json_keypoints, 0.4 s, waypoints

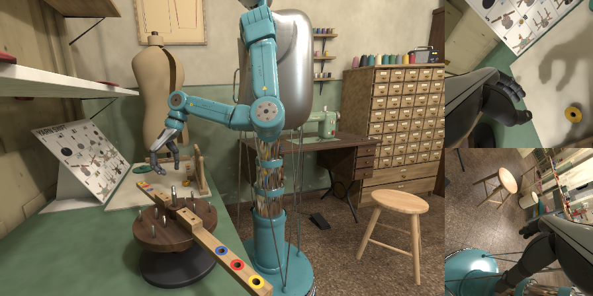R 2 -254 0, 3 28 -96, -100 -4 -4, 96, tips 15 -12 123, 21 106 124, 4 106 125. L 321 365 105, -21 -7 -98, -80 -56 21, 29, tips 15 -25 125, 24 -69 126, 6 -68 125. Base. Camera -15 970 329, 23 -94 -24, -97 -23 -5
{"right": {"points": [-1.5, -287.6, 115.4, 59.5, -251.7, 2.5, -56.3, -256.0, -1.9], "thumb": [15.1, -12.0, 123.1], "index": [21.2, 105.6, 124.2], "middle": [4.0, 106.3, 125.3]}, "left": {"points": [346.7, 372.5, 221.8, 301.8, 351.1, 109.9, 341.1, 378.3, 99.6], "thumb": [15.3, -24.8, 124.7], "index": [23.8, -68.8, 125.7], "middle": [6.2, -68.4, 125.2]}, "base": [0.0, 0.0, 0.000]}

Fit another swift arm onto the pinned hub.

{"right": {"points": [-1.6, -287.7, 115.4, 59.4, -251.8, 2.5, -56.4, -256.1, -1.9], "thumb": [15.0, -12.0, 123.1]}, "left": {"points": [354.3, 244.7, 174.5, 298.7, 218.1, 68.7, 340.3, 238.2, 53.1], "thumb": [15.5, -24.7, 124.7], "middle": [6.2, -68.0, 125.2]}, "base": [0.1, -0.1, 0.000]}
